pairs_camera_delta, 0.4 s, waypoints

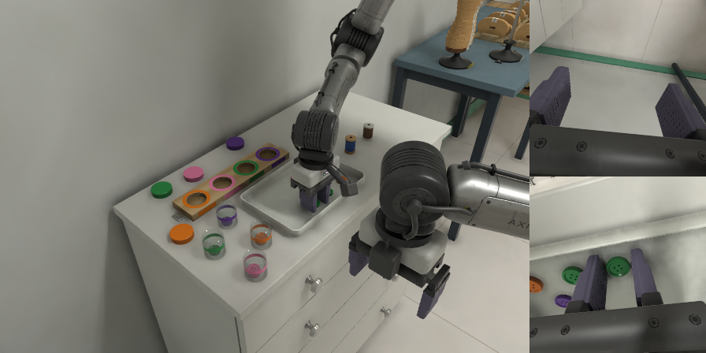R 108 50 915, 5 79 61, -72 45 -53, 29. L 175 144 582, 5 79 61, 72 39 -57, 94. Base. Camera 618, -5 -79 -61

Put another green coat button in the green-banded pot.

R: position x=+0 y=-6 z=-5 grip=-7 | base forward=-1 left=+0 turn_left=+0.0
